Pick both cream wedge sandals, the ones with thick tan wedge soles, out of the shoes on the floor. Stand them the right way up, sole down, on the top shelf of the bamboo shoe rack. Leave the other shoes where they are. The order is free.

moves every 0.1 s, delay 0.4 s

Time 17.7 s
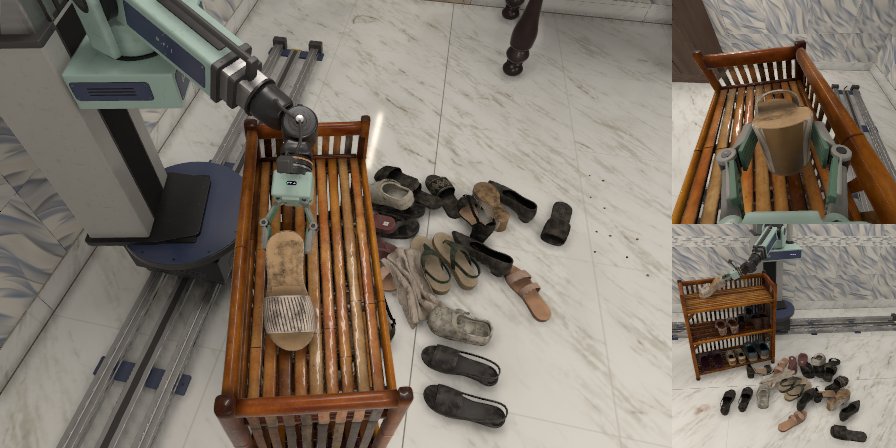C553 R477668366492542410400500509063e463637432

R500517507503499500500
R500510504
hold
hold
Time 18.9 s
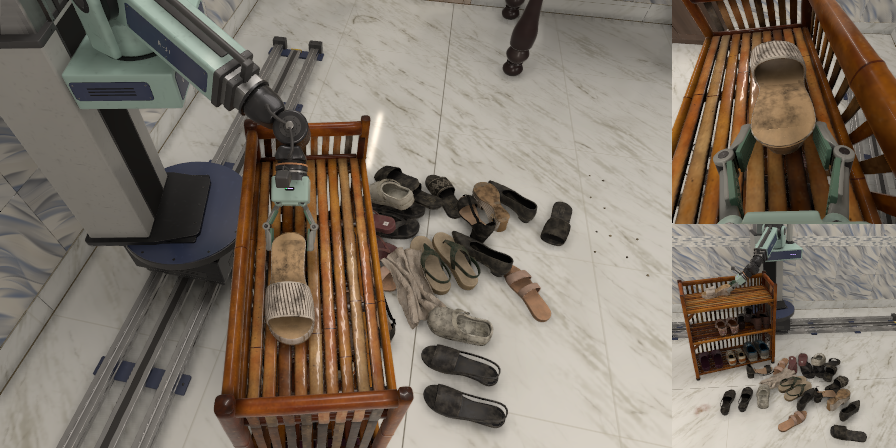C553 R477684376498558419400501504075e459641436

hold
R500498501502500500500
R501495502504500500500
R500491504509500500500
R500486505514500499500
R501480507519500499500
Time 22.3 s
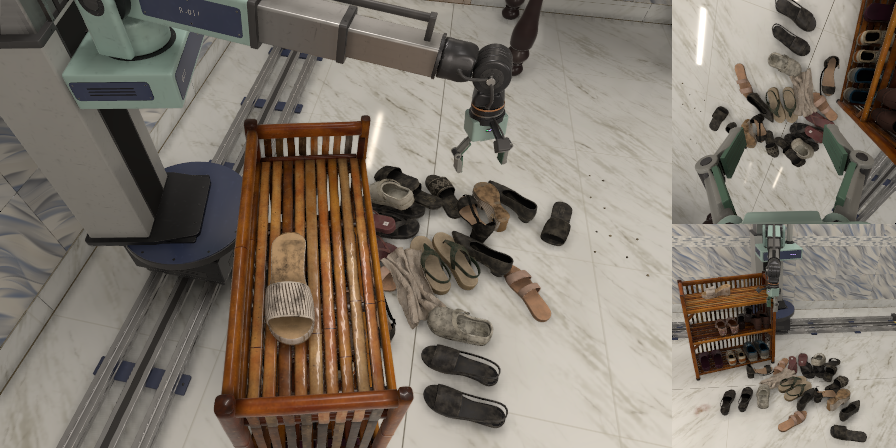C553 R582680428513599492402512485086e551622440

R559532533510496498500
R558534532510496498500
R556536533510496498500
R554539532510496498500
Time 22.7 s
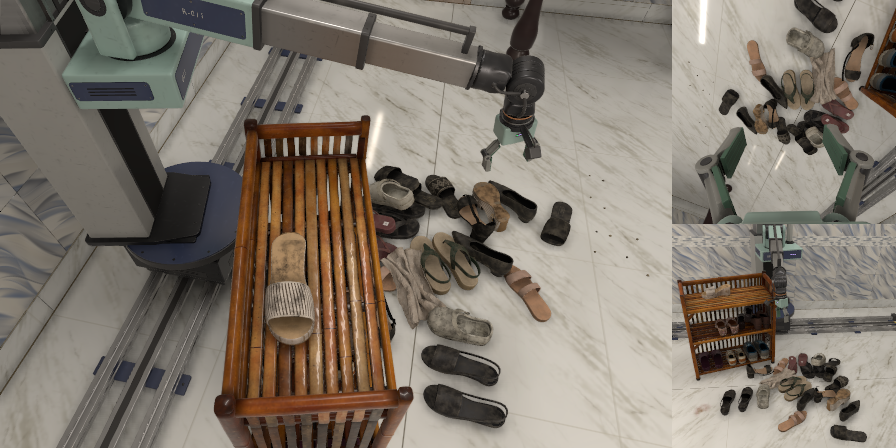C553 R602689439515599504403515482086e570630442

R551542531509496499500
R545541528507497499500
R538540525505498499500
R527532519503499499500
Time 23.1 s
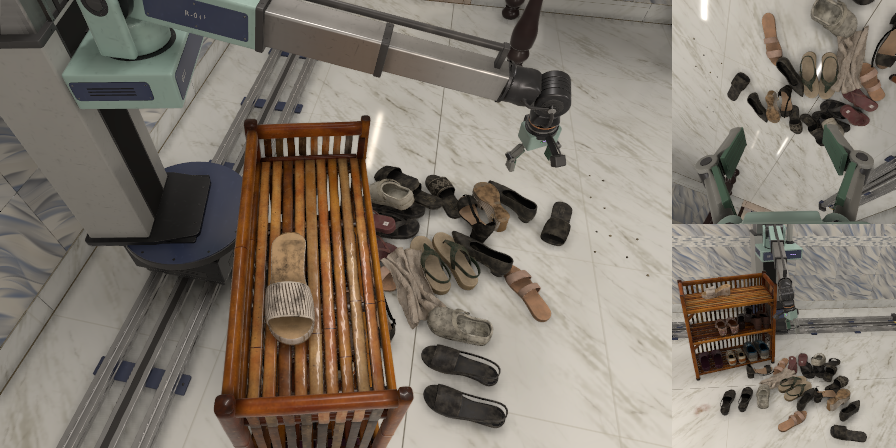C553 R621700449516597516404519480086e588640445

R518523513
R509513507
hold
hold
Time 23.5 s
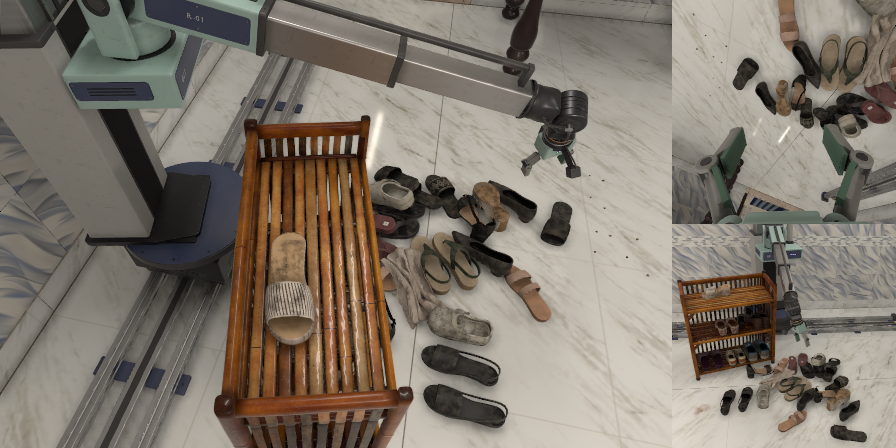C553 R637713459516595525405522478086e604654449

hold
B500501500
B502507500
B505519500
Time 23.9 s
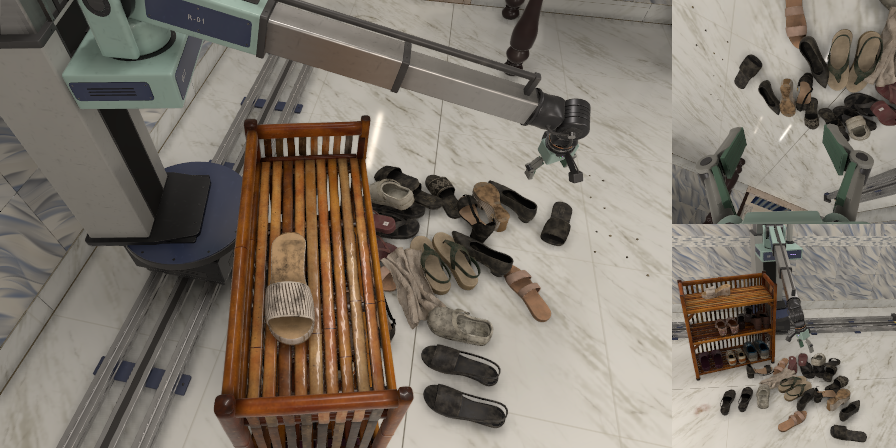C553 R642719462517595526405523478086e608660451

B507533500
B510545500
B512554500
B513560500
B514561500
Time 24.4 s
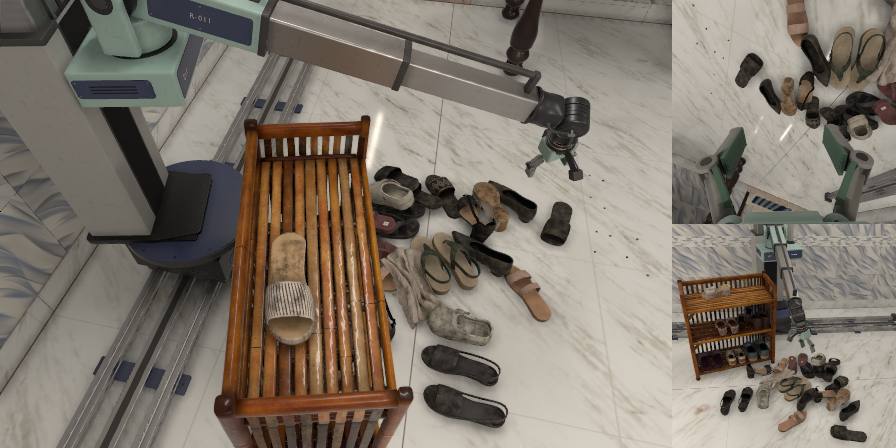C553 R643719465517595526405523478086e609660454

B514559500
B512554500
B510546500
B508534500
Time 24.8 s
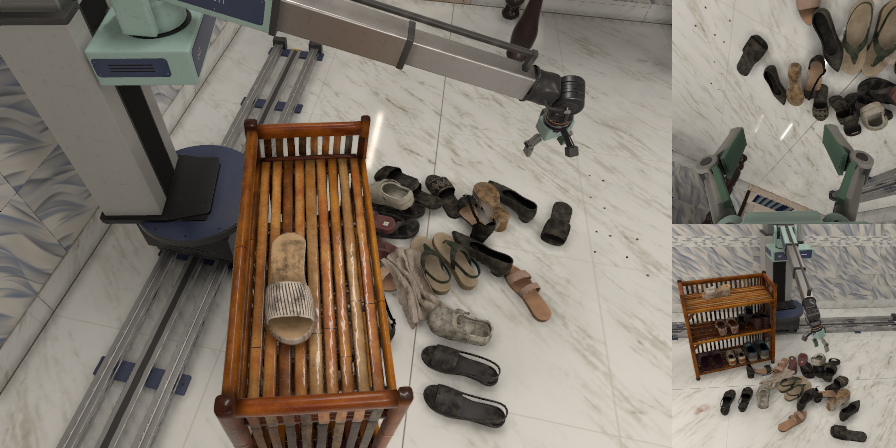C553 R647719487517595526405523478086e614660476

B505521500
hold
hold
hold
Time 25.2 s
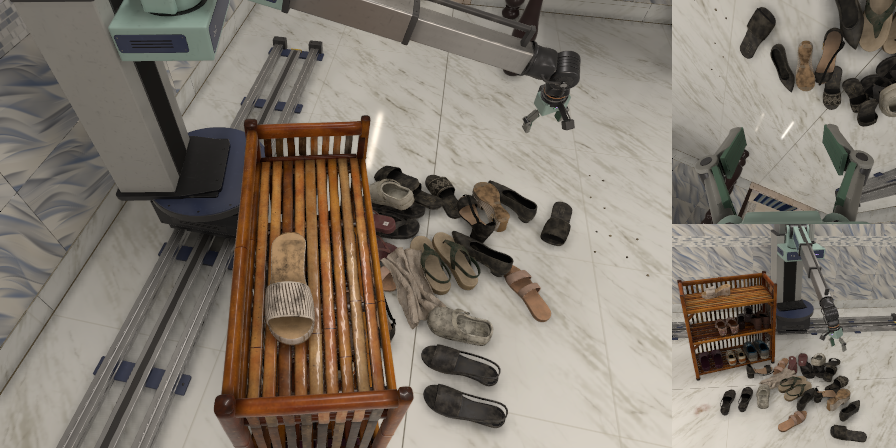C553 R653719511517595526405523478086e619659500

hold
hold
hold
R500501500
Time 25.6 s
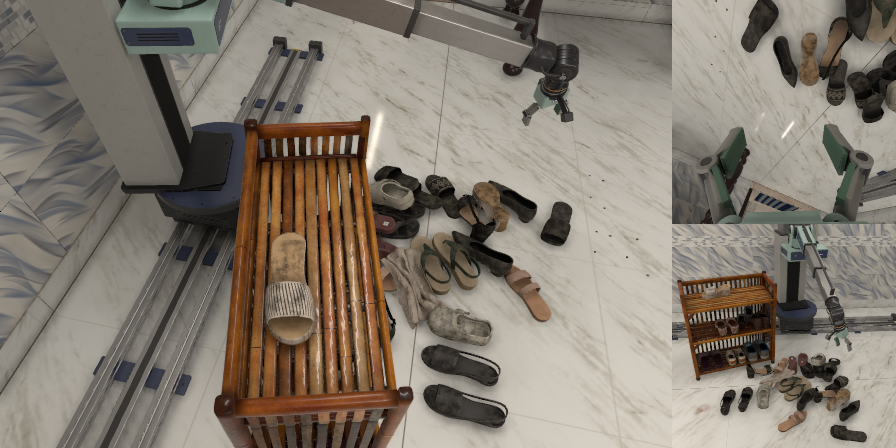C553 R654719516517595526405523478086e620659505

R500503500e500503500
R500507500e500507500
R500512500e500512500
R500516500e500516500
R500520500e500520500
R500524500e500524500
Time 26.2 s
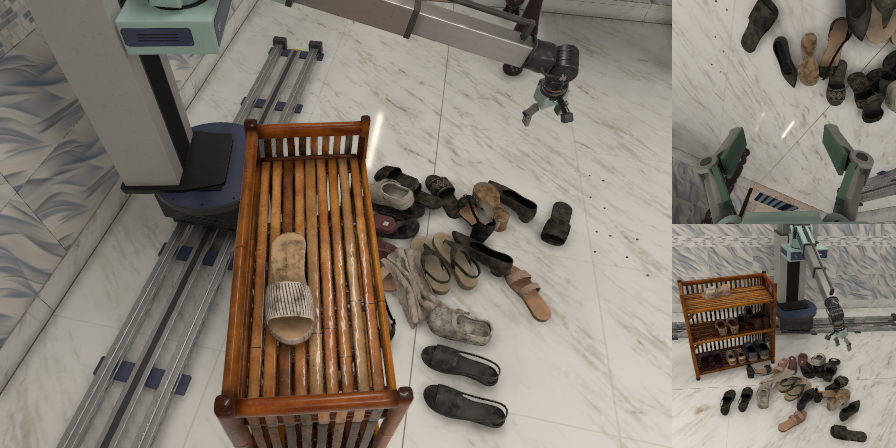C553 R654720516517595526405523478086e620660505

R500528500e500528500
R500532500e500532500
R500534500e500534500
R500535500e501534500
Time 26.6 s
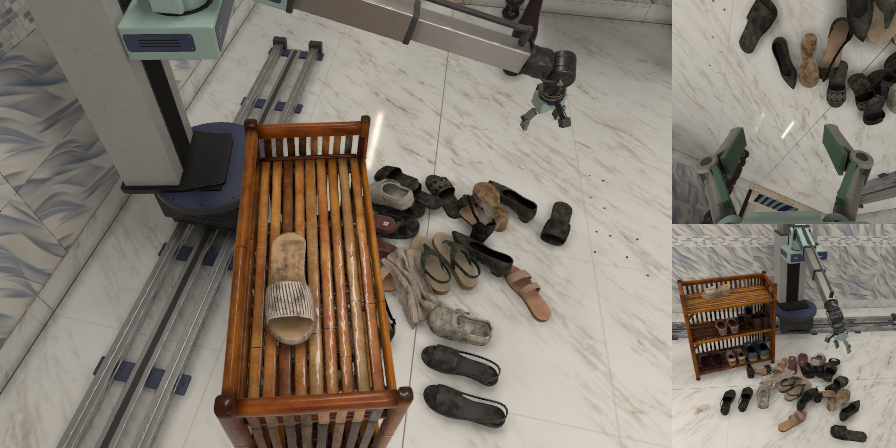C553 R654724516517595526405523478086e620665505

R500533500e500533500
R500530500e500530500
R500529500e500529500
R500528500e500528500
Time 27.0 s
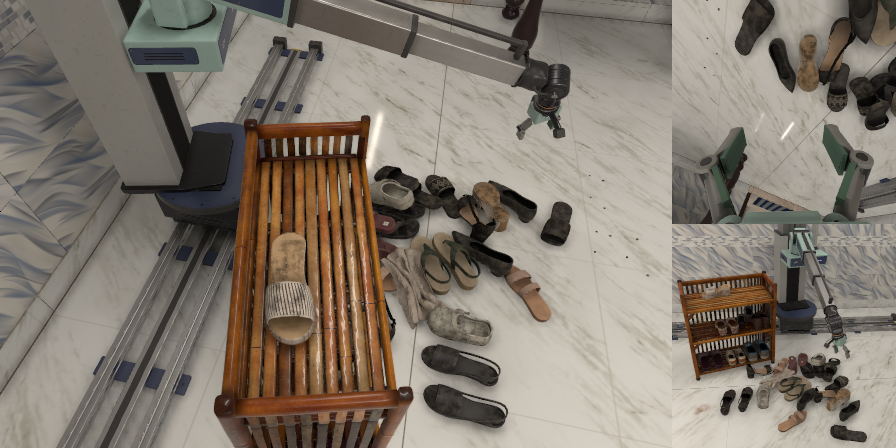C553 R654734516517595526405523478086e620674505

R500529500e500529500
R500529500e500529500
R500530500e500530500
R500530500e500530500
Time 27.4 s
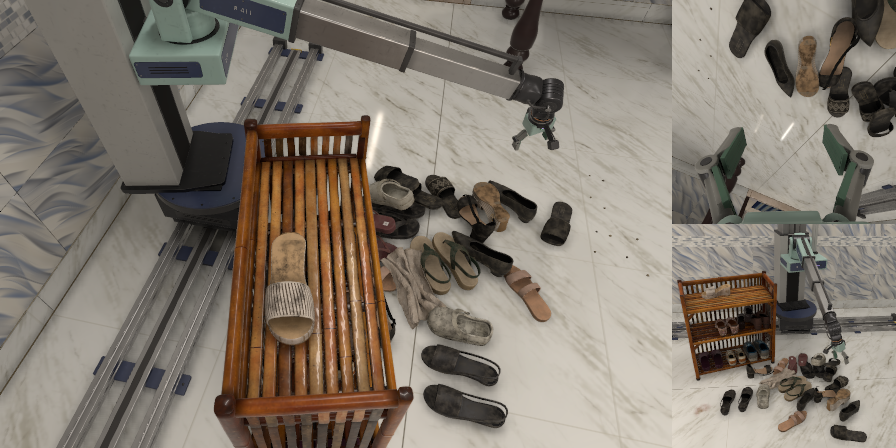C553 R654745516517595526405523478086e620685505

R500529500e500529500
R500528500e500528500
R500528500e500528500
R500528500e500528500
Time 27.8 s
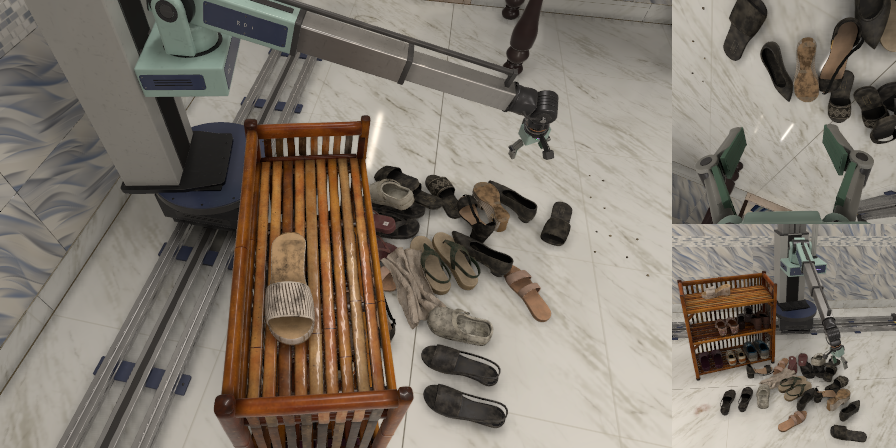C553 R654754516517595526405523478086e620694505

R500527500e500527500
R500526500e500526500
R500526500e500526500
R500526500e500526500
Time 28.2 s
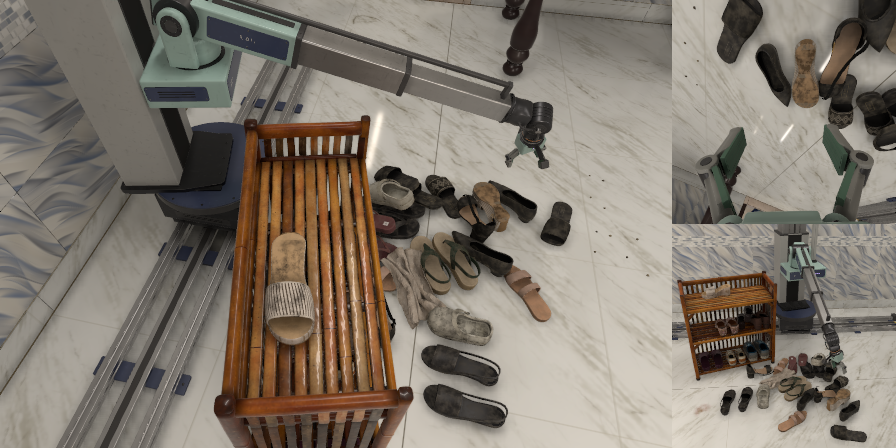C553 R654764516517595526405523478086e620704505

R500526500e500526500
R500526500e500526500
R500527500e500527500
R500527500e500527500
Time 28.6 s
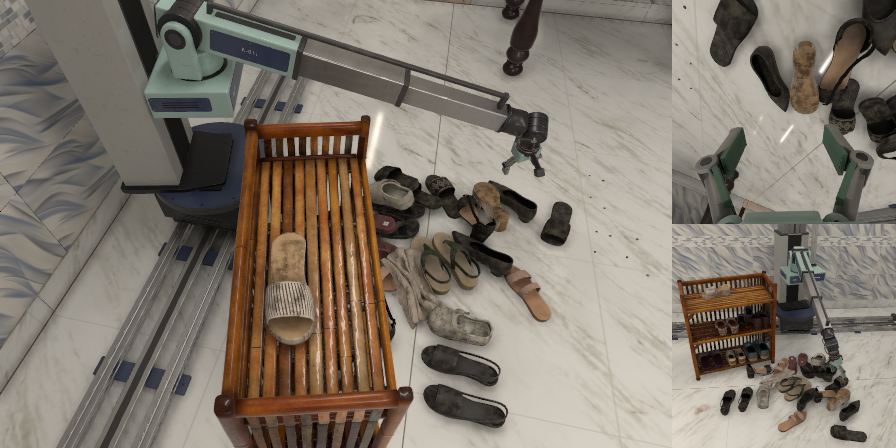C553 R654773516517595526405523478086e620713505

R500527500e500527500
R500527500e500527500
R500528500e500528500
R500528500e500528500
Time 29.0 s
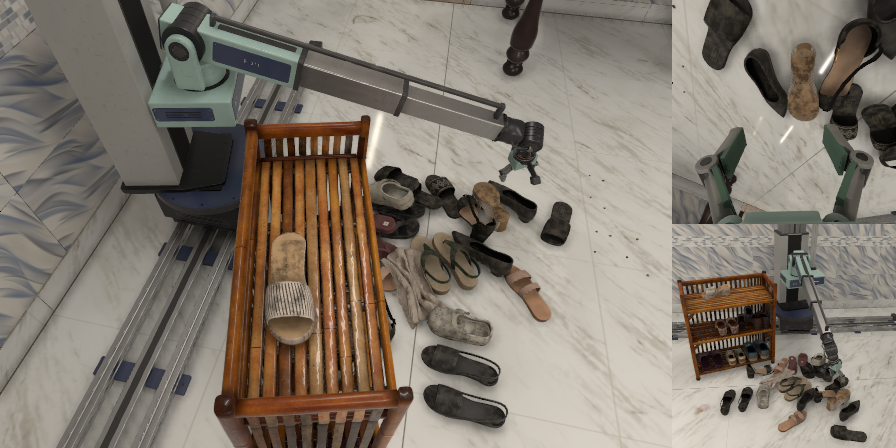C553 R654781516517595526405523478086e620721505

R500528500e500528500
R500528500e500528500
R500528500e500528500
R500528500e500528500
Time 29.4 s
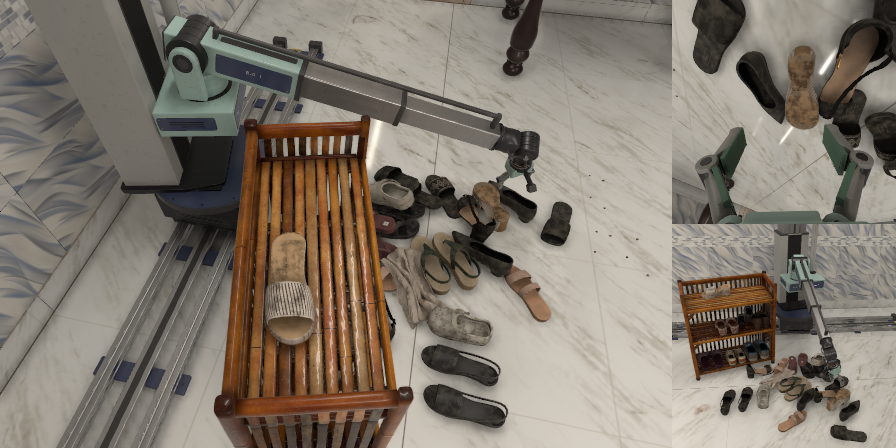C553 R654790516517595526405523478086e620730505

R500527500e500527500
R500527500e500527500
R500526500e500526500
R500525500e500525500
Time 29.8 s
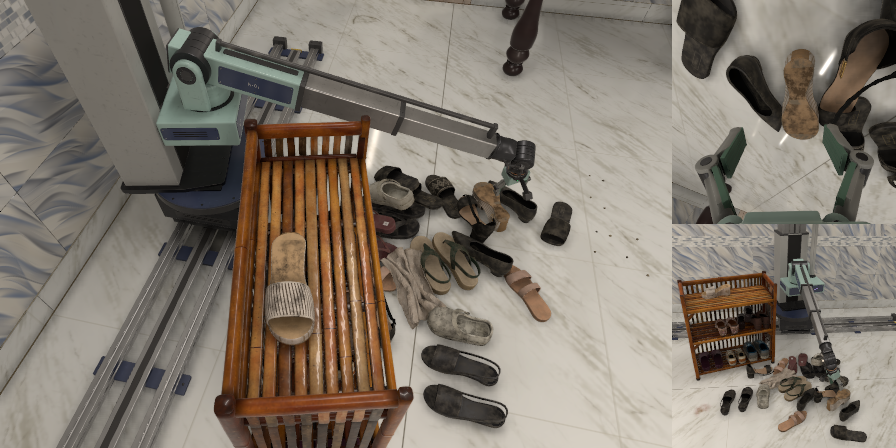C553 R654799516517595526405523478086e620739505

R500521500e500522500
R500517500e499519501
R500513500
R500508500
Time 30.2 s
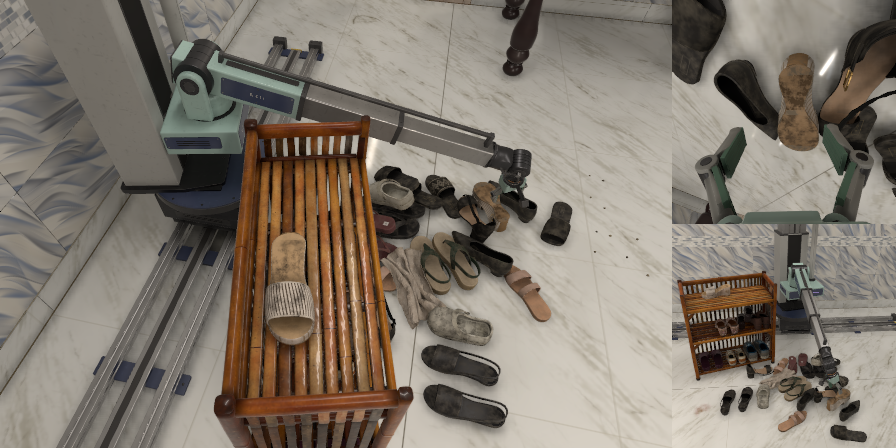C553 R654808516517595526405523478086e620748505

hold
Re500503501
hold
R500501500
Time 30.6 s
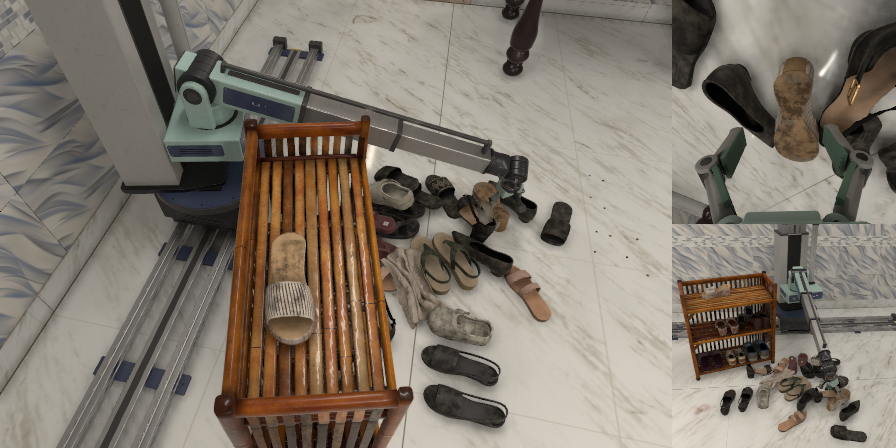C553 R654814516517595526405523478086e620755505

hold
hold
R500507500
R500515500500500500497
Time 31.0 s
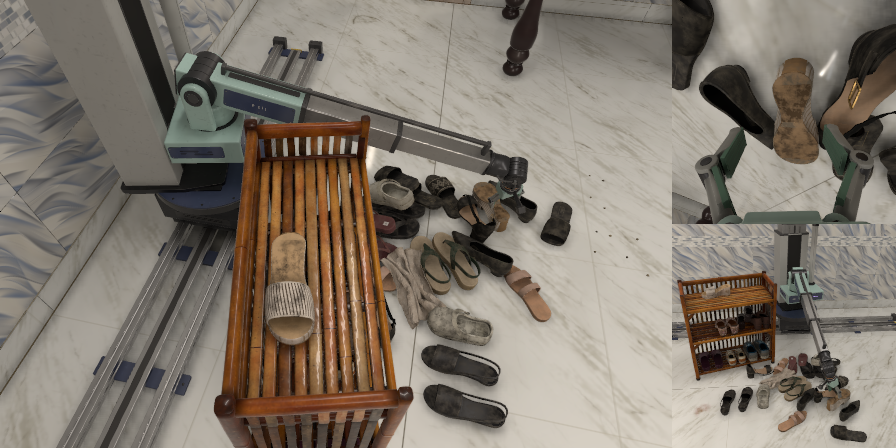C553 R654816516517595526405523478086e620756505

R501530500
R502541501
R502547501
R502546501500501499500
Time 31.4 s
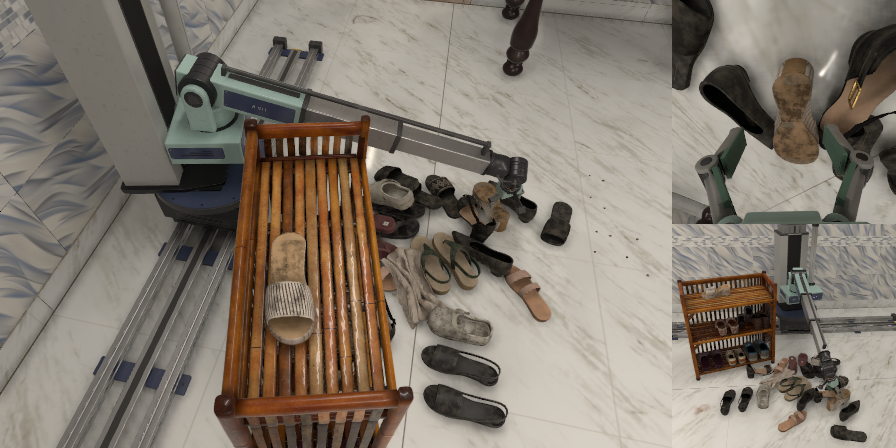C553 R654816516517595526405523478086e620756505

R502539501
R501532501
R501523501
R501515501
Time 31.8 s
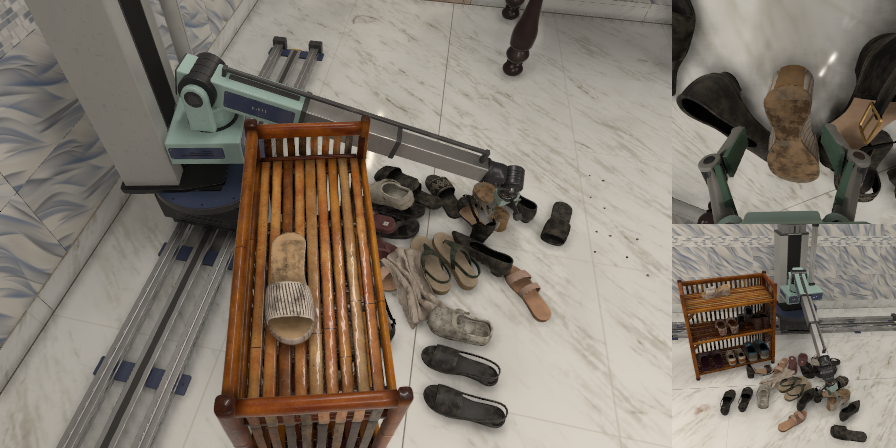C553 R654827516517595526405523478083e621766505

R500509501
hold
R500501500
R500500500500500500460
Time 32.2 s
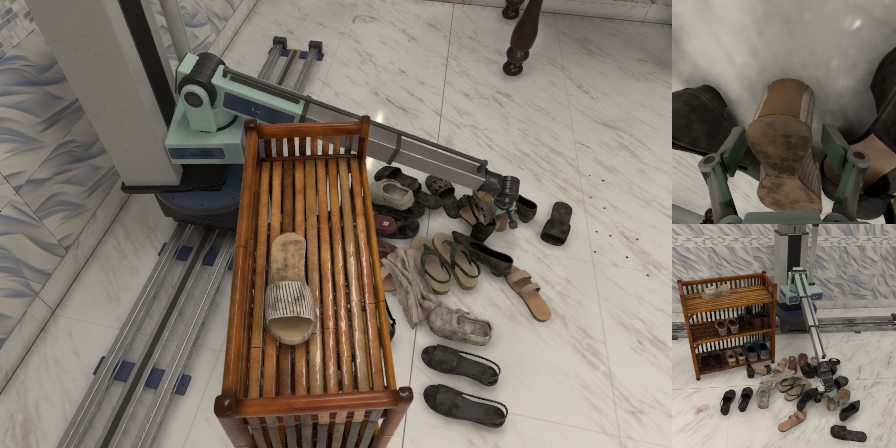C553 R655838516518595526405524479083e621776505

R500500500500500500460
R500500500500500500460
hold
R500500500500500500460
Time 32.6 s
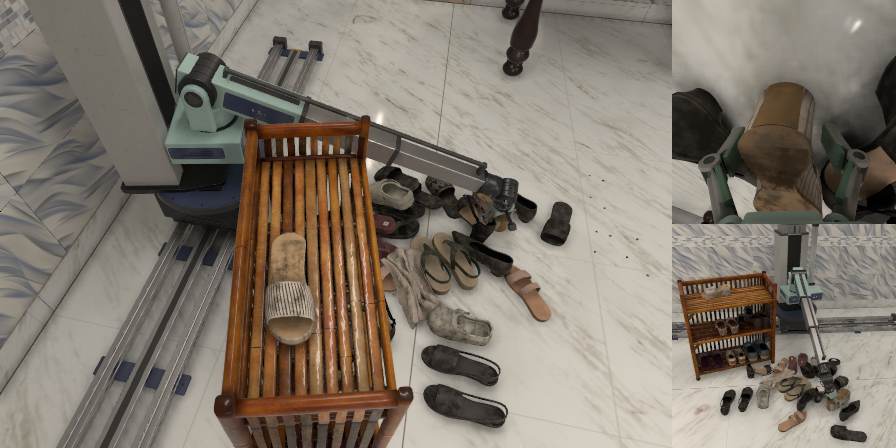C553 R655840516518595526405524479083e621778505

R501500500500500500490
R500500500500500500490
R500500500500500500490
hold
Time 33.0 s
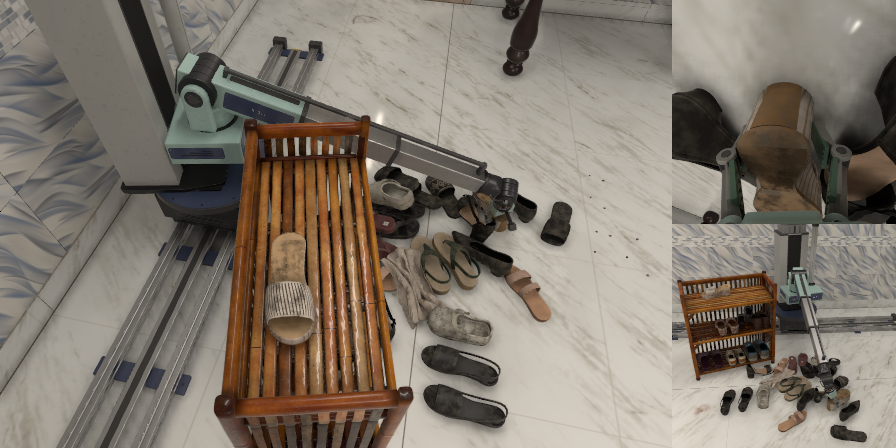C553 R655840516518595526405524479063e621778505

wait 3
R500496500
R500491500
R500479500
R499467499501499500500
R498453498
R496443496
R494435495
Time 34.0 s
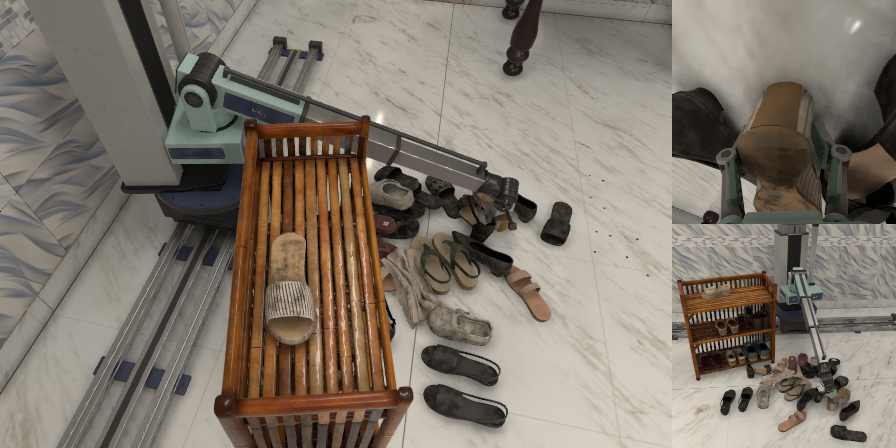C553 R655839516518595526405524478063e621778505

R491433494
R490432493
R488433492
R488434491
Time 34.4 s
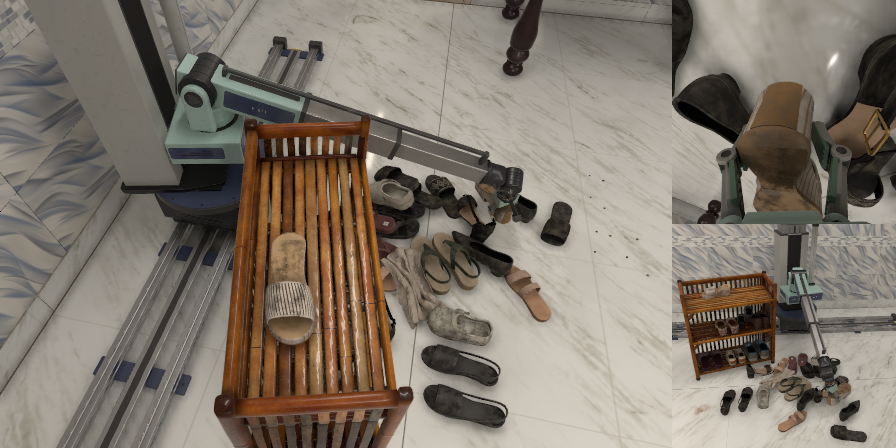C553 R654824516518595526406524478063e621766505

R489438492
R491449493
R494464496
R496479497
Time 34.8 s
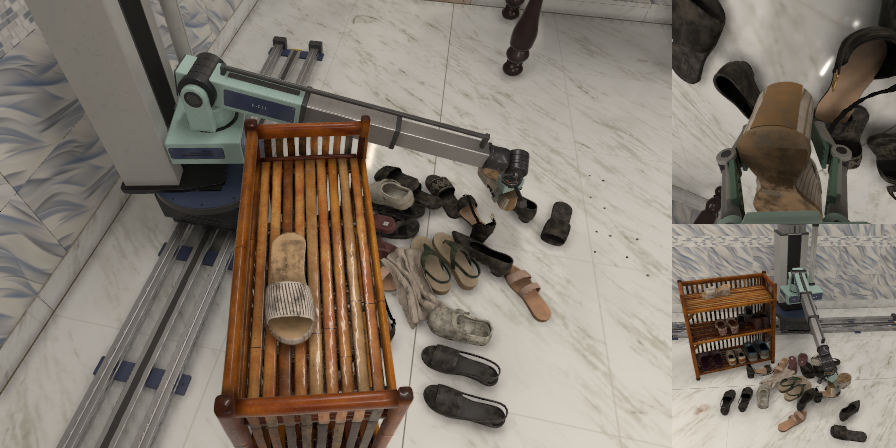C553 R651802513518595526406524478063e617746503

R498490499
hold
hold
hold
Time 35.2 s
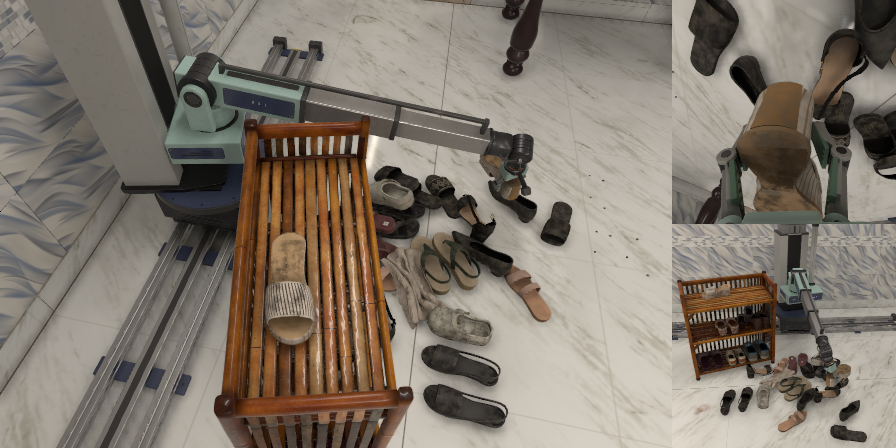C553 R648787511518595526405524478063e614730501

hold
R500497500e500497499
R500494500
R500489500e501489500
R500485500e500485499
R500479500e501479500
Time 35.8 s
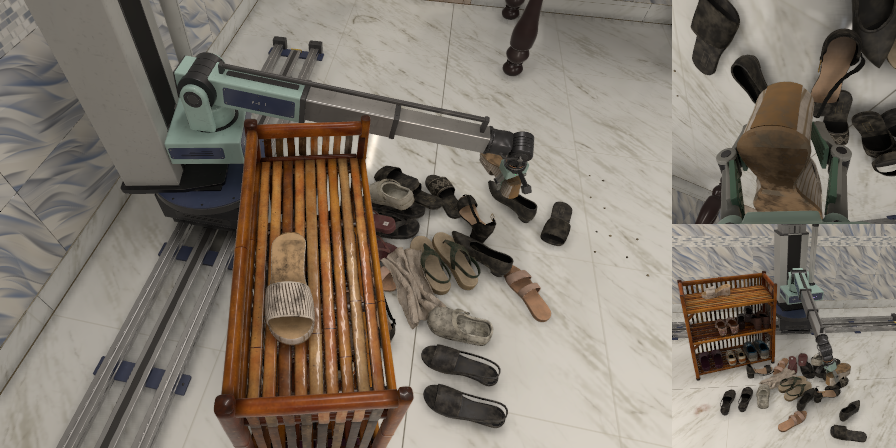C553 R648785511518595526405524478063e613728501

R500474500e500475500
R500471500e500472500
R500467500e500467499
R500467500e500467499
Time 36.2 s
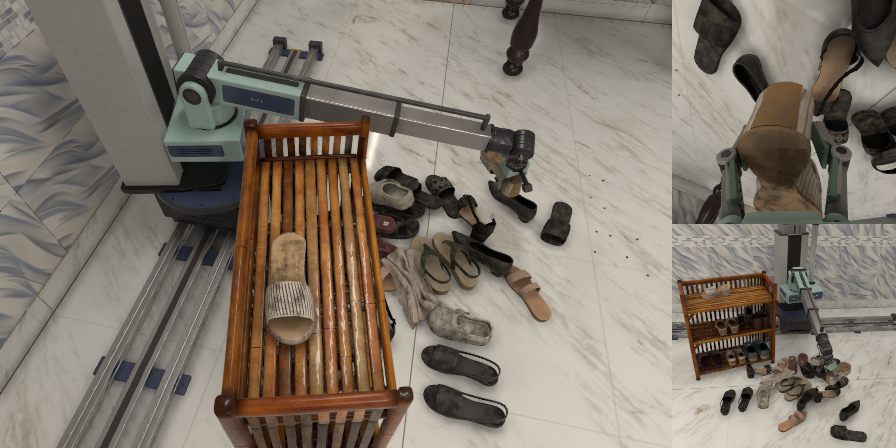C553 R648783511518595526405524478063e613726501

R500468500e501468499
R500470500e500470499
R500470500e500470500
R500468500e500469500
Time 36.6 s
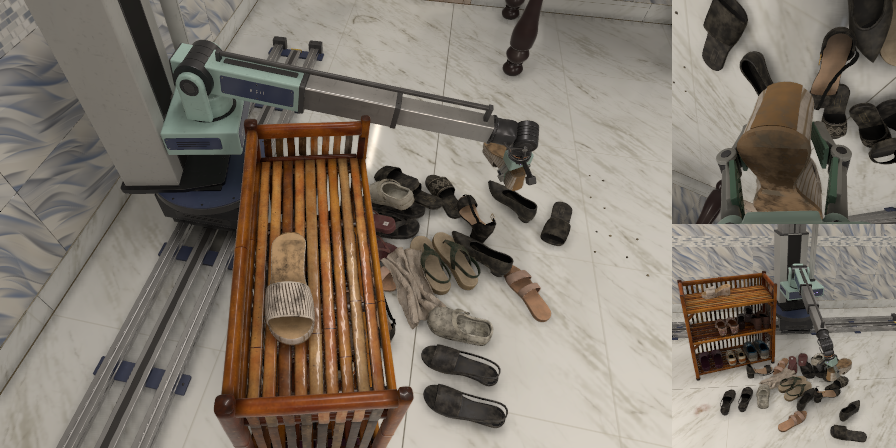C553 R648774511518595526405524478063e613717501

R500471500e500472500
R500475500e500475499
R500473500e500473499
R500471500e500471499
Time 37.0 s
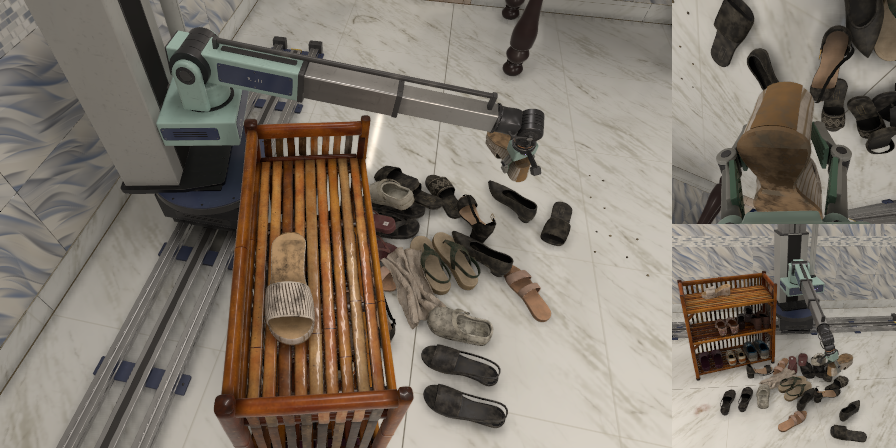C553 R648764511518595526405524478063e613707501

R500470500e500470499
R500470500e500470499
R500470500e500470499
R500468500e500469499
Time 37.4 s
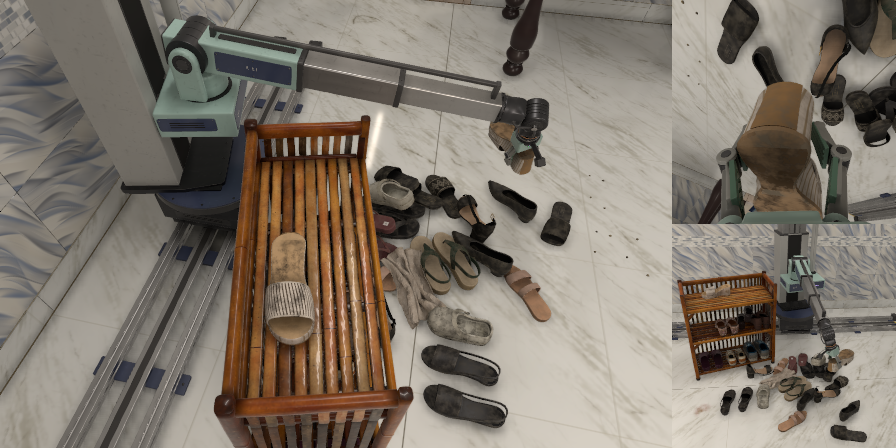C553 R648755511518595526405524478063e613698501

R500471500e500472499
R499475500e500475499
R499478500e500477499
R500475500e500475499
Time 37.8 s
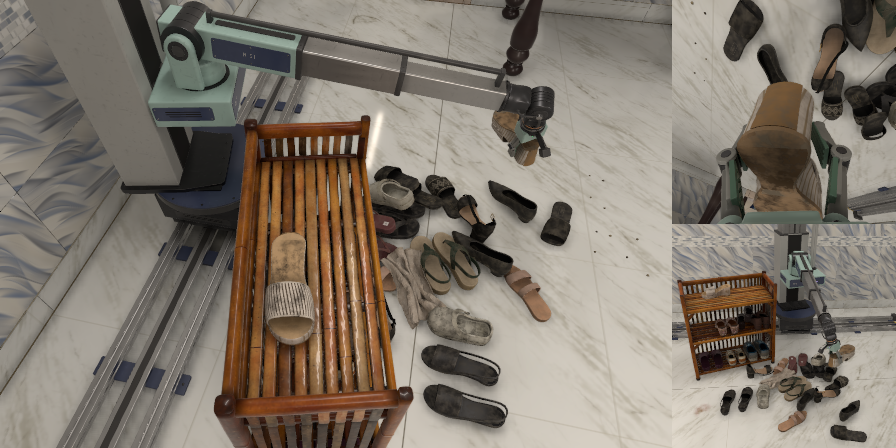C553 R648745511518595526405524478063e613688501

R500470500e500470499
R500468500e501468499
R500470500e500471499
R500474500e500474499
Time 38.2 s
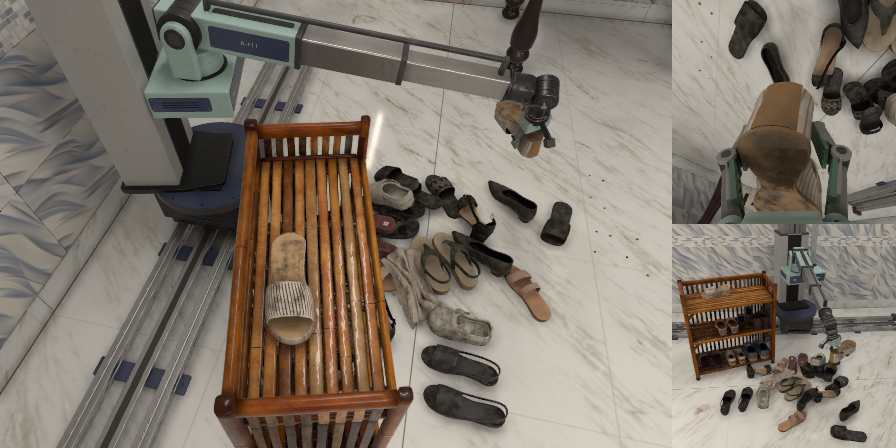C553 R648737511518595526405524478063e613680501

R500473500e500473499
R500471500e500471499
R500470500e500470499
R500469500e501469500
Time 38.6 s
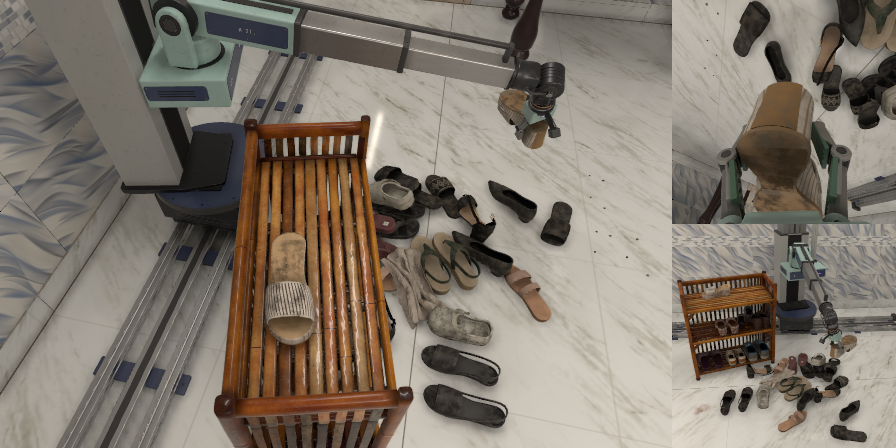C553 R648727511518595526405524478063e613671501

R500471500e500471499
R500470500e500471499
R499473500e500473500
R499474500e500474500
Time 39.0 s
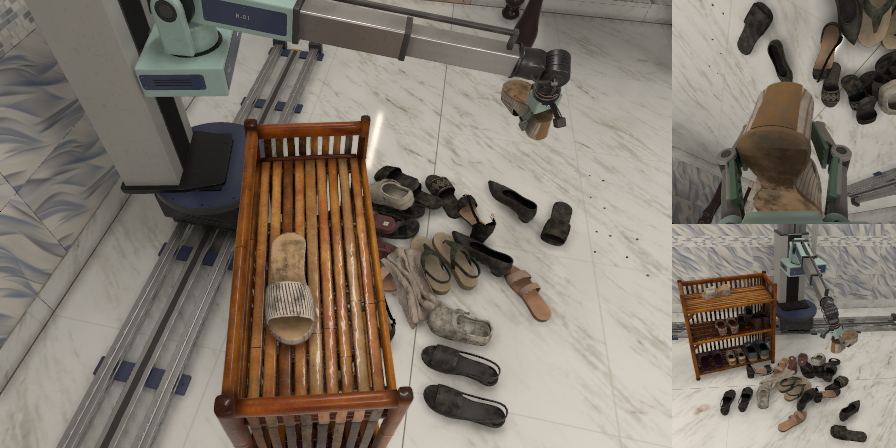C553 R648718511518595526405524478063e613662501

R500477500e500477499
R500480500e500480499
R500484500e500484499
R500489500
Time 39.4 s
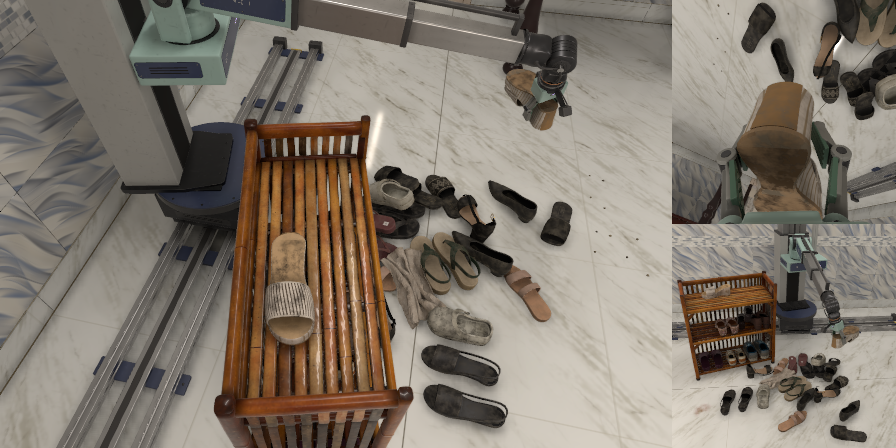C553 R648709511518595526405524478063e613653501

hold
hold
hold
R497494496
